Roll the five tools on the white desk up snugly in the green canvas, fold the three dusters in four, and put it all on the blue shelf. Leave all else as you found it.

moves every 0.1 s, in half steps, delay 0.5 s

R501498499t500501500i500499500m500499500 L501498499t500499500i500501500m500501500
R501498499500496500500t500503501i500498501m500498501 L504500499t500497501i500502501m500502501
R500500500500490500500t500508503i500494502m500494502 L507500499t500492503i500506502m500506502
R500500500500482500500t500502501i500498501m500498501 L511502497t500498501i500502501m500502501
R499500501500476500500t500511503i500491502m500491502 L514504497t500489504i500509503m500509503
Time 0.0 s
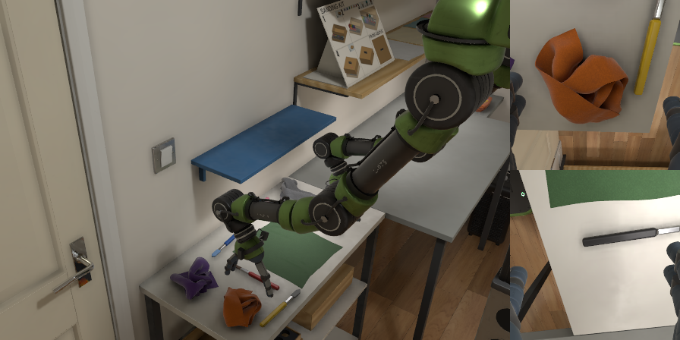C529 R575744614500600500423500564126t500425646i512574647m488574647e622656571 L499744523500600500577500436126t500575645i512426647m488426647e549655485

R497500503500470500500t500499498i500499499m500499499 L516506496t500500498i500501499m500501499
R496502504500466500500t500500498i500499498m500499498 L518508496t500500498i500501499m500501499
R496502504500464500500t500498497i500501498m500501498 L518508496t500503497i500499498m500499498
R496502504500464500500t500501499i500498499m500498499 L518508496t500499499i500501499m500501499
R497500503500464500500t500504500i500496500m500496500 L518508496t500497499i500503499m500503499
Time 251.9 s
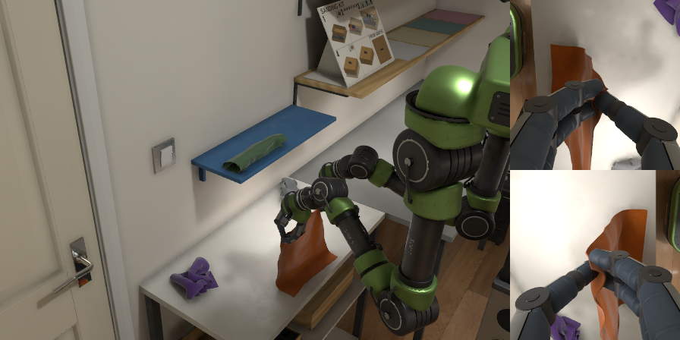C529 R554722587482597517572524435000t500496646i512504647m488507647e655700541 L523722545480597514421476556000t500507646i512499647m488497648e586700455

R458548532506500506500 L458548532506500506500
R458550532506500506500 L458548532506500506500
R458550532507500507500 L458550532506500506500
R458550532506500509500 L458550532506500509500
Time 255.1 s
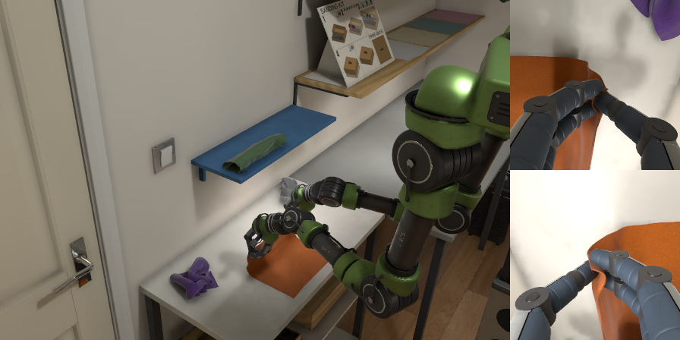C529 R535747602472592526569538439000t500496645i512504647m488507647e644699545 L503747559469592522424462553000t500507646i512499647m488497648e580699464

R552514461500500500500 L550514463500500500500
R550522463 L549522461
R547526465501500501500 L547526463501500501500
R546532467503500503500 L546530464501500501500
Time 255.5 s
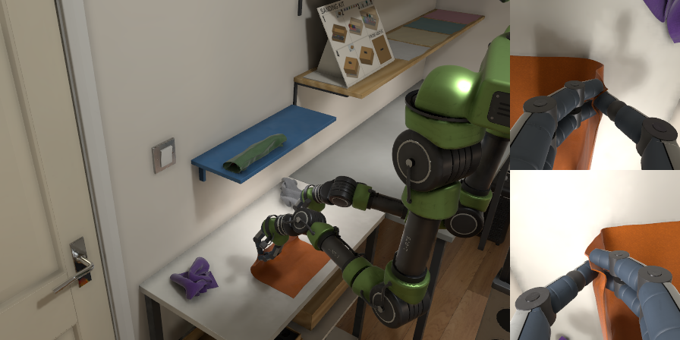C529 R543746597473593524570536438000t500496645i512504647m488507647e652700542 L511746553470593521424464553000t500507646i512499647m488497648e585700457

R546534467 L543534467503500503500
R544540468503500503500 L543540470
R540542470504500504500 L540542470503500506500
R537544472504500504500 L537544472503500506500
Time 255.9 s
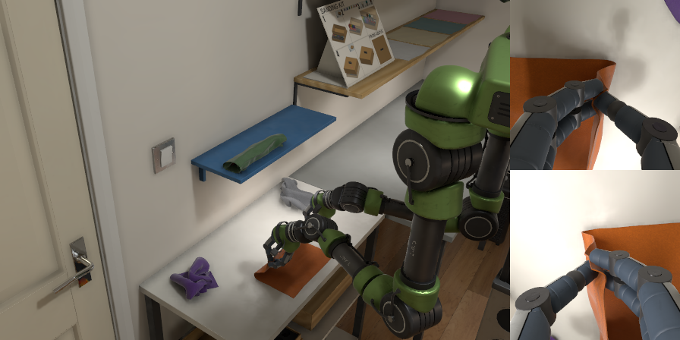C529 R551748591473593524570536438000t500496645i512504647m488507647e660700539 L518749547470593521424464553000t500507646i512499647m488497648e589700450

R533544476504500504500 L534544475504502507500
R527540479504500504500 L527540479
R522534482 L524536482
R516524488
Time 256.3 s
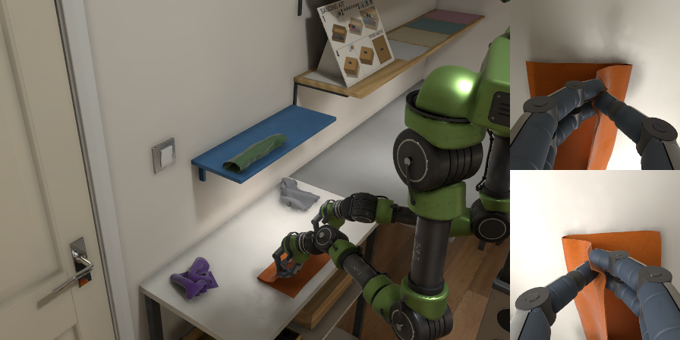C529 R557754586471592526569539439000t500496645i512504647m488507647e668699537 L525754543469592522424462553000t500507646i512499647m488497648e591699443

L510512493501500501500
hold
hold
hold
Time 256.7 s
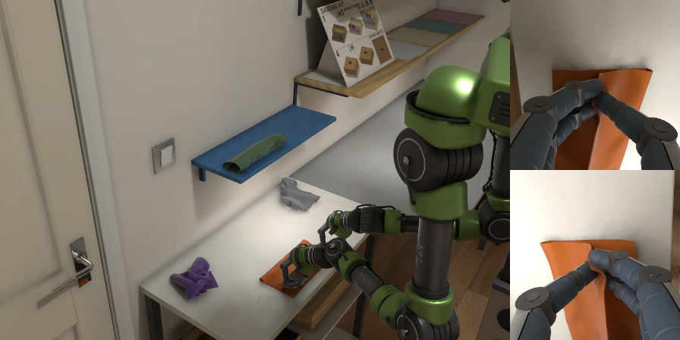C529 R562761583469591528568542439000t500496645i512504647m488507647e673698537 L529761539466591524426459553000t500507646i512499647m488497648e592698439

hold
R504502496 L503504497
R507506496 L506506494
R507506496 L506506494
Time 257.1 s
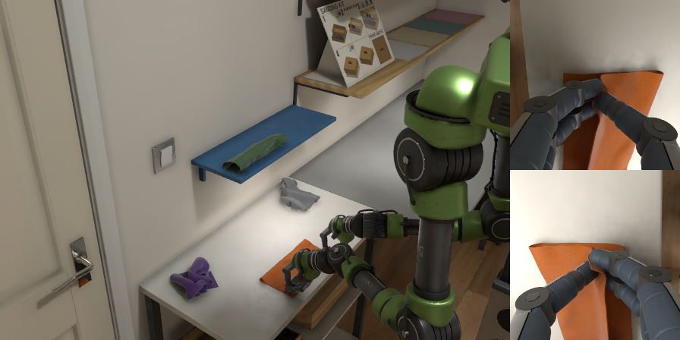C529 R563763582469591528568542440000t500496645i512504647m488507647e674698537 L530763539466591524426458552000t500507646i512499647m488497648e592698438

R506504497501500501500
hold
R501500499
hold
hold
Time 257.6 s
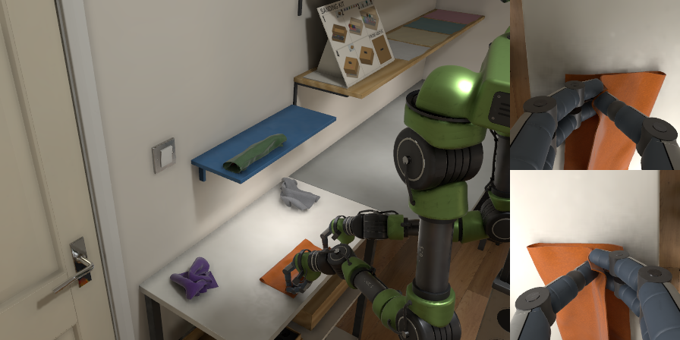C529 R563763582469591528568542440000t500496645i512504647m488507647e674698537 L531763538466591524426458552000t500507646i512499647m488497648e592698437

R503496497 L504498496
R507494496t500508496i500494497m500492497 L507494493t500491496i500506497m500508496
R510492493t500495499i500505499m500503499 L510492493t500502498i500494499m500496498
R511492492t500496500i500504500m500500499 L510490493t500500499i500495499m500497498
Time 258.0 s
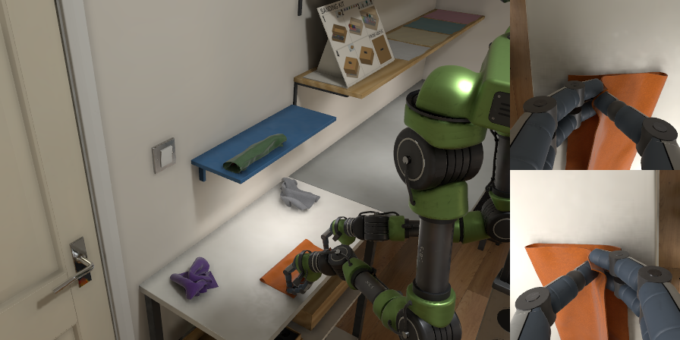C529 R564764582469591529568542440000t500496645i512504647m488507647e674698537 L531764538466591524426458552000t500507646i512499647m488497648e592698437

R511490492t500486500i500513500m500510499 L511492492t500510500i500486500m500488499
R511490492t500493500i500507500m500504500 L511492492t500506501i500492500m500493500
R511490492t500488500i500511500m500511500 L511492492t500513500i500486500m500487500
R511492492t500487500i500513500m500514500 L510492493t500515500i500484500m500484500
R507494493 L507494493t500513500i500487500m500487500
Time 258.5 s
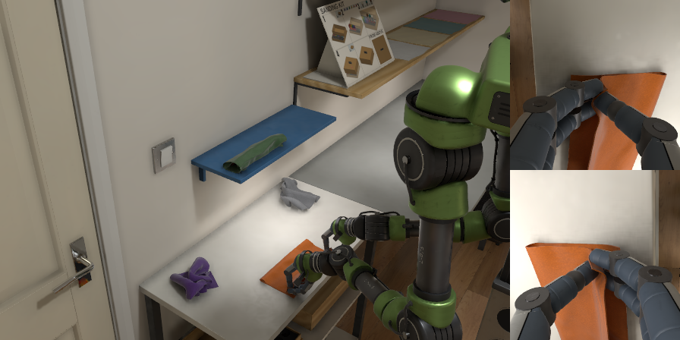C529 R564763581469591529568542440000t500494645i512506646m488508647e676698536 L532763537466591524426458552000t500507645i512497647m488495647e593697436

L504496496t500508500
Ri500504500m500503500
hold
hold
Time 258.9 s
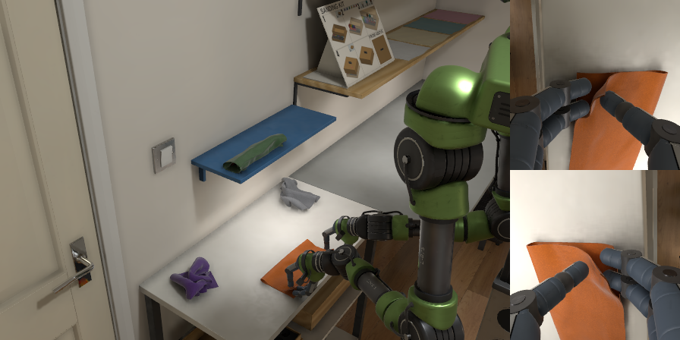C529 R566762580469591529568542440015t500483645i512516646m488515646e678697536 L533762536466591524426458552015t500517645i512485646m488485646e593697434

hold
R504486499497502497500 L501486496499500496500
R507472499494504494500 L503472492496500493500
R513454499490508490500 L503454486493498490500
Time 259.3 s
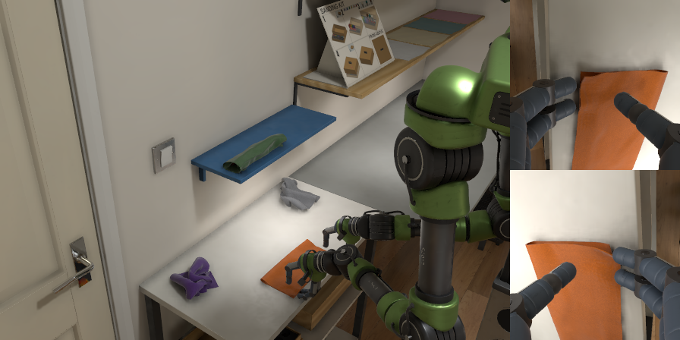C529 R567761579469591529568543440035t500473645i512526647m488526646e678697536 L534761536466591524426458552036t500527645i512474647m488474646e593697434

R514446497489514489500m500501500 L502444479490498487500
R507450499487522490500 L495444472492498489500
R496460499489530491500 L486450466493498490500
R487470498487536493500 L479456461496496493500
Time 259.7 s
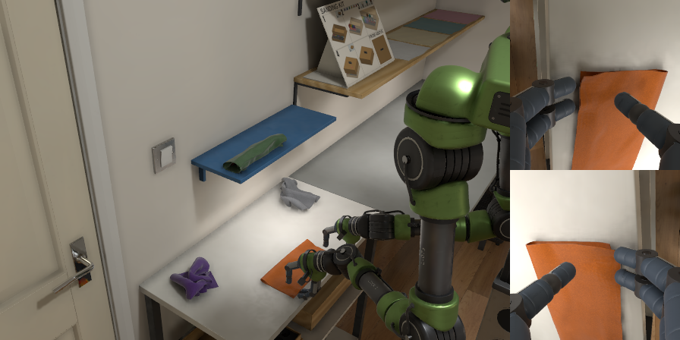C529 R567760579470591528568541439036t500473645i512526647m488526646e678697536 L534760535467591524425459553036t500527645i512474647m488474646e593697433

R483476500489540494500t500499500i500501500 L475460460497494494500
R483478500489540494500 L474460459496494496500
R483478500490540493500m500501500 L472462457496494496500
R483478503490540493500t500499500i500501500 L472460457496494496500
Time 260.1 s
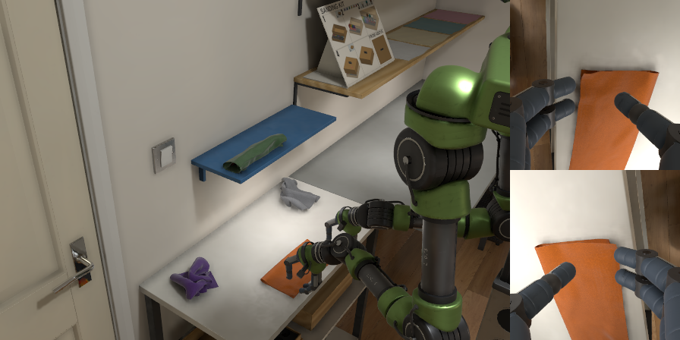C529 R568752579477594525563534430036t500473645i512526647m488526646e676698537 L534752531472594519422466553036t500527645i512474647m488474646e595696432

R483476503490542496500t500499500 L472462457496494496500
R482476501490542496500 L472460460497494497500
R483478500490540496500 L474462461497494497500
R486482500492534494500 L478468466497496497500
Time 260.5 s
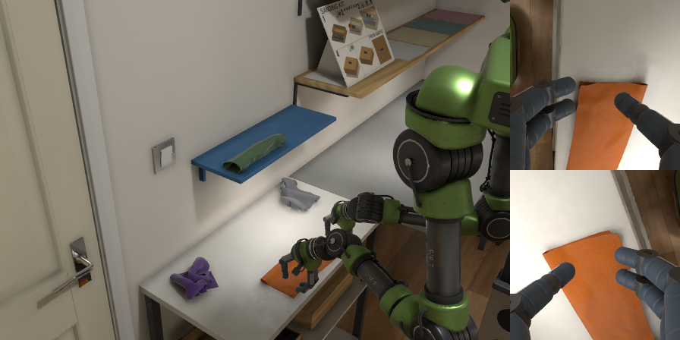C529 R566749579486596523548527416037t500472645i512527647m488527646e668699539 L530746525475595517420470552036t500527645i512474647m488474646e599695431

R490486501493526496500 L483474471497496497500
R494490500 L490484481
R497494500499510499500
hold
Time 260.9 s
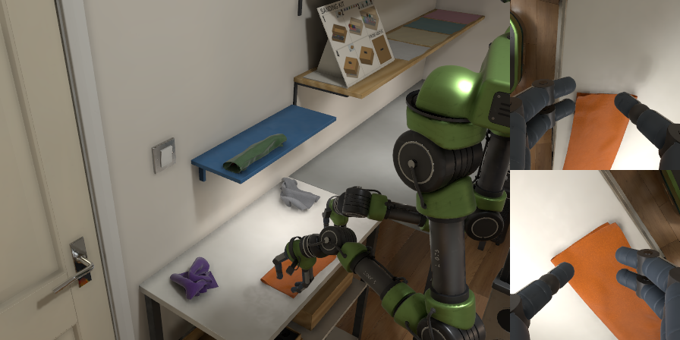C529 R563746580493598520529521407039t500471645i512527647m488527646e658700540 L525740519477596514418472550036t500527645i512474647m488474646e603695432

R501498499500502500500
hold
hold
R493502496499506501500
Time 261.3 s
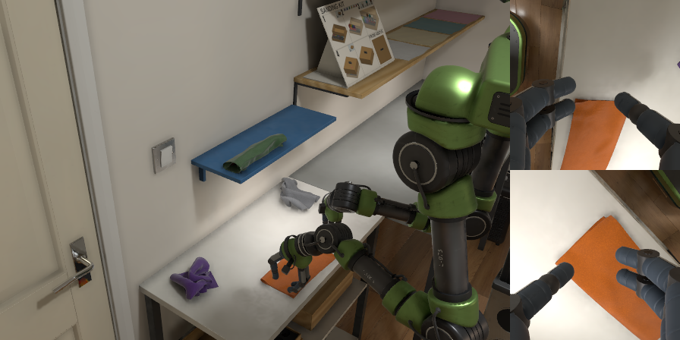C529 R562744580497598518518518403039t500471645i512527647m488527646e652700541 L523737515478597513416474549036t500527645i512474647m488474646e604695433

R486508491497514500500i500501500m500501500
R475512485496526501500
R469516483493534501500
R464518480491538503500
R462520478491540503500t500499500
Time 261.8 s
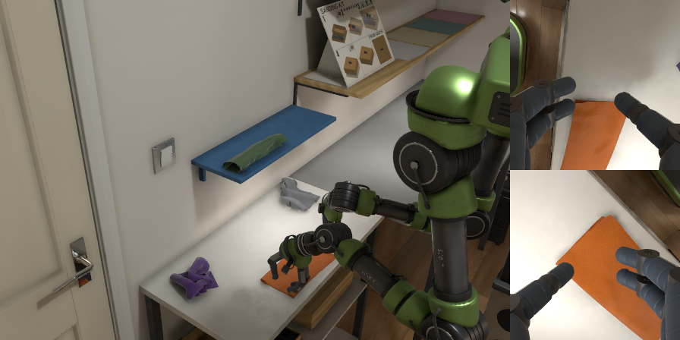C529 R562744580497598517517518403039t500471645i512527647m488527646e651700541 L523737515478597513416474548036t500527645i512474647m488474646e604695433

R461520477491542503500
R461520477491542503500
R461520477491542503500
R461520477490542501500
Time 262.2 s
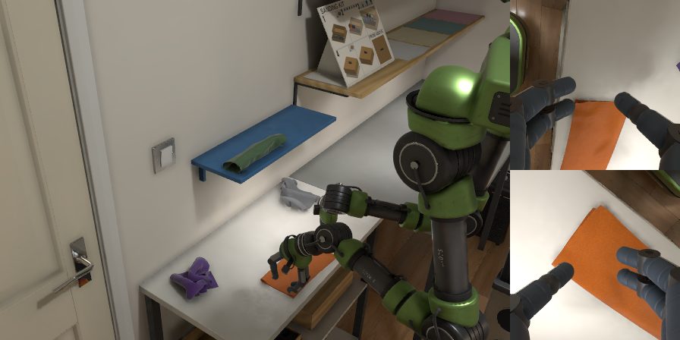C529 R557746577499599515501515401040t500471645i512528647m488528646e644699542 L523737515478597513416474548036t500527645i512474647m488474646e604695433

R461520477490542501500
R461520477491542503500i500501500m500501500
R462522478491542503500
R465524478491540503500 L503498500
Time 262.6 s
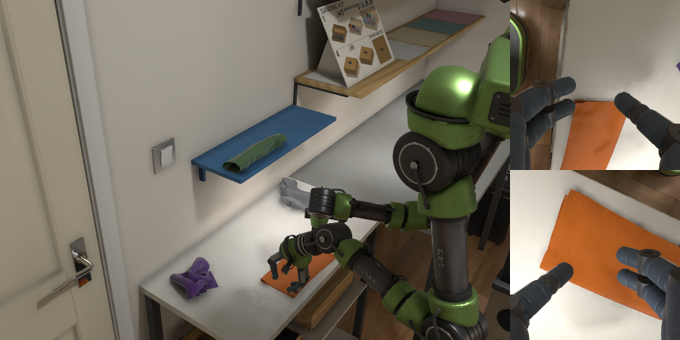C529 R551750574500599510479510403040t500471645i512528647m488528646e633697543 L523737515478597513416474548036t500527645i512474647m488474646e604695433

R468528481491536503500
R473532484493532501500
R482536490496522501500
R490536493
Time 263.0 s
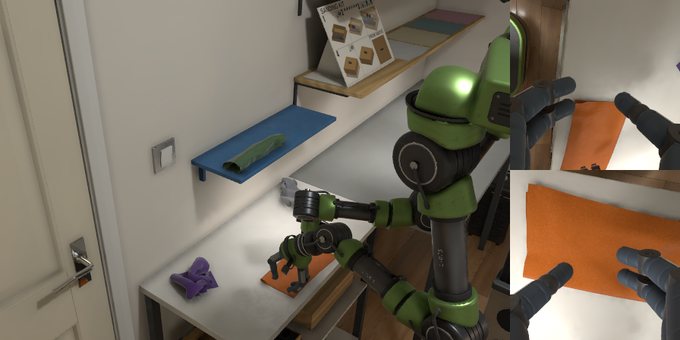C529 R544754570501600505458505410041t500470645i512529647m488529646e622693544 L523737515478597513416474548036t500527645i512474647m488474646e604695433

R496532496
R500528497
R501522499499500501500
R501518499
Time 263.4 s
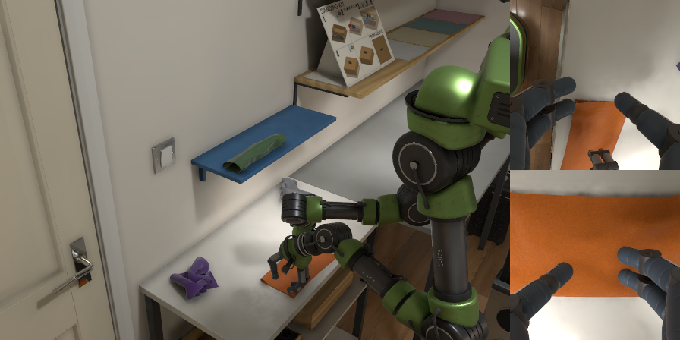C529 R540759567501600501442501418041t500470645i512529647m488529646e614690544 L523737515478597513416474548036t500527645i512474647m488474646e604695433

R500512500
R501508501
hold
R503502500
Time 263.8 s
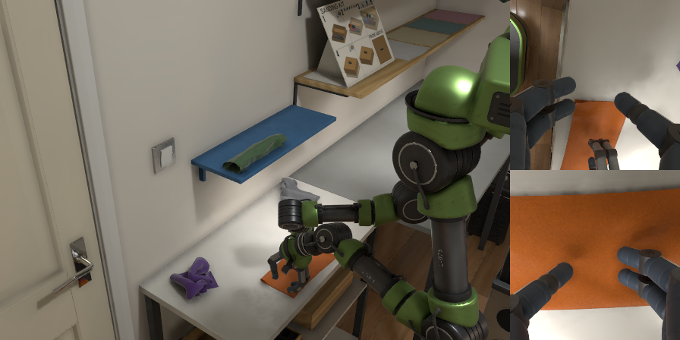C529 R539763566501600501440501420041t500470645i512529647m488529646e612688544 L523737515478597513416474548036t500527645i512474647m488474646e604695433

hold
hold
hold
hold
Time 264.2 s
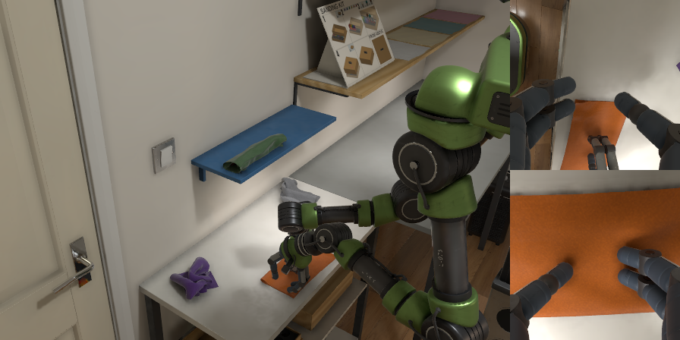C529 R539765567500600500440500420041t500470645i512529647m488529646e611688545 L523737515478597513416474548036t500527645i512474647m488474646e604695433

Rt500502500i500498500m500499500
Rt500506498i500495499m500496499
Rt500511497i500492498m500492498
Rt500511497i500491498m500492498
Rt500508498i500493499m500493499
Rt500506499i500494499m500494499
Rt500504500i500495500m500495500
Rt500504500i500496500m500496500
Rt500504500i500496500m500496500
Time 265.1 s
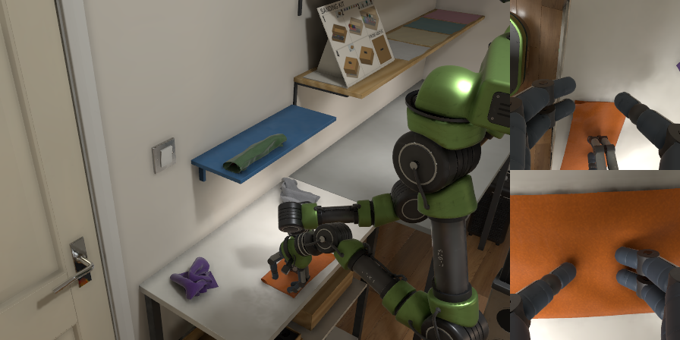C529 R539765567500600500440500420030t500477643i512524645m488524645e612688545 L523737515478597513416474548036t500527645i512474647m488474646e604695433

Ri500496500m500496500
Rt500504500i500496500m500496500
Ri500496500m500496500
Rt500504499i500496499
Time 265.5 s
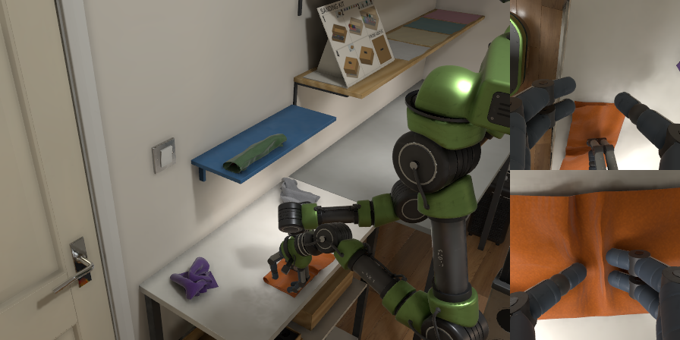C529 R539765567500600500440500420016t500485642i512517645m488518644e611688545 L523737515478597513416474548036t500527645i512474647m488474646e604695433

Ri500496499m500496499
Rt500504499
Ri500497500m500497500
hold
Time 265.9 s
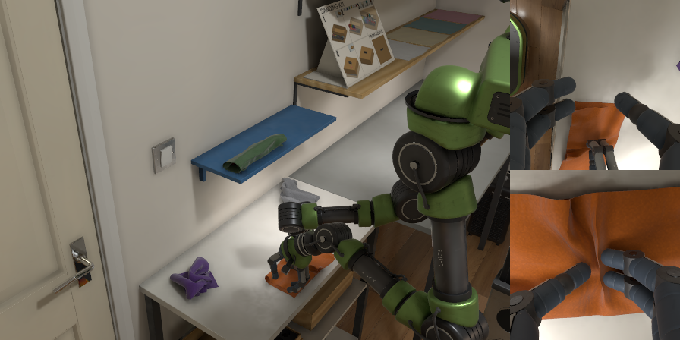C529 R539765567500600500440500420008t500489642i512513645m488514644e611688545 L523737515478597513416474548036t500527645i512474647m488474646e604695433

Rt500502500i500498500m500497500
Rt500502500i500497500
Ri500497499m500497499
Rt500503499m500497499
Ri500497499
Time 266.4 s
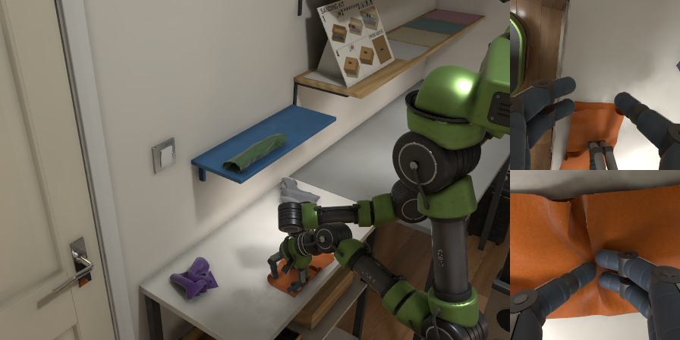C529 R539765567500600500440500420000t500493641i512509644m488510644e611688545 L523737515478597513416474548036t500527645i512474647m488474646e604695433

Rt500503499
hold
Rm500497499
Rt500503499
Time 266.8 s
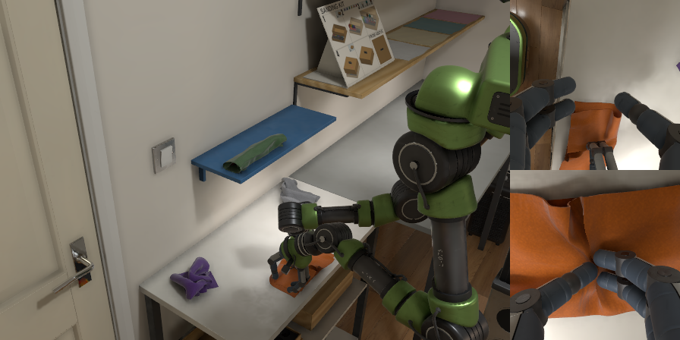C529 R539765567500600500440500420000t500494642i512507644m488508644e611688545 L523737515478597513416474548036t500527645i512474647m488474646e604695433

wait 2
Rt500502500m500498500
Rt500499501i500501501m500500501
Rt500492503i500506502m500505502
Rt500491503i500507502m500507502
Rt500491503i500507502
Rt500495501i500504501
Rt500494501i500506501m500506501
Rt500494500i500506500
Rm500506500
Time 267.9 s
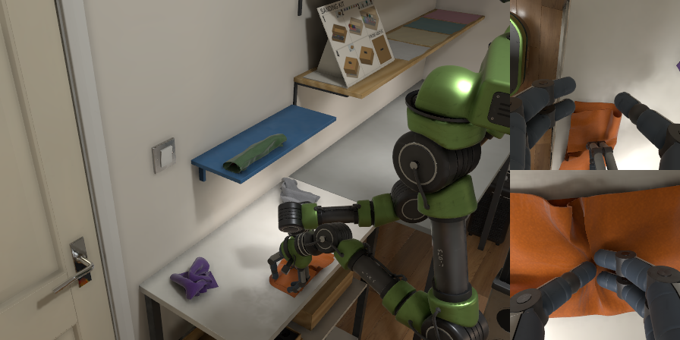C529 R539765567500600500440500420005t500489644i512511646m488511646e611688545 L523737515478597513416474548036t500527645i512474647m488474646e604695433

Rt500496500i500504500
Rt500494500i500504500m500506500
Rm500506501
Rt500493500i500506500m500508500
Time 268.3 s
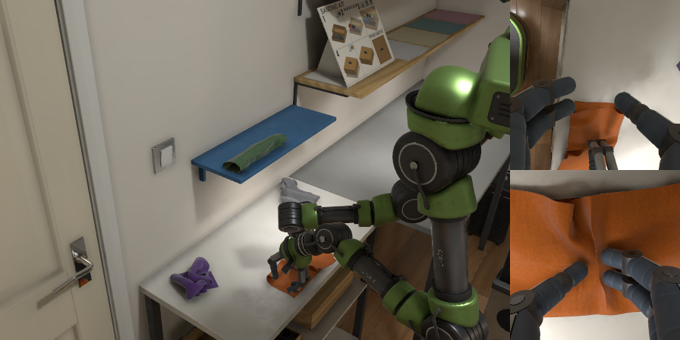C529 R539765567500600500440500420016t500483645i512516646m488516647e611688545 L523737515478597513416474548036t500527645i512474647m488474646e604695433

Ri500505501
Rt500493500i500508500m500508500
Ri500506501m500507501
Rt500493500i500509500m500508500
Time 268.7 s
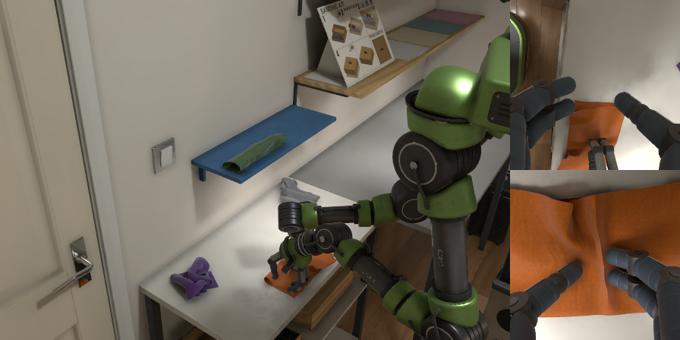C529 R539765567500600500440500420025t500477645i512520646m488521646e611688545 L523737515478597513416474548036t500527645i512474647m488474646e604695433

Rt500496500
Ri500509500m500507500
Rt500500501i500503500m500503500
Rt500505499i500495500m500496500
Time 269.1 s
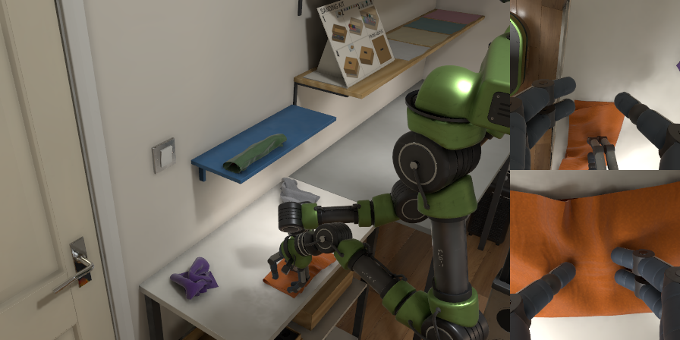C529 R539765567500600500440500420038t500471645i512525646m488527646e612688545 L523737515478597513416474548036t500527645i512474647m488474646e604695433

Rt500510498i500490499m500491499
Rt500511498i500489499m500490499
Rt500509498i500491499m500491499
Rt500504499i500496499m500496499
